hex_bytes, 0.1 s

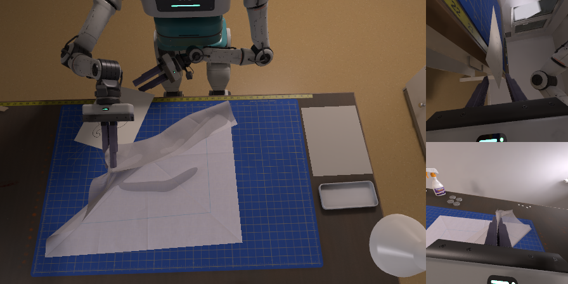R -288 807 266, 2 43 -90, -100 0 -3, 3. L -299 1041 673, -86 17 -48, -15 -99 -8, 49. Camera 1947, 0 92 38, 100 0 0

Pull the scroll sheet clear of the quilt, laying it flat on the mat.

800800800800800800FB580581D8968008008009E6
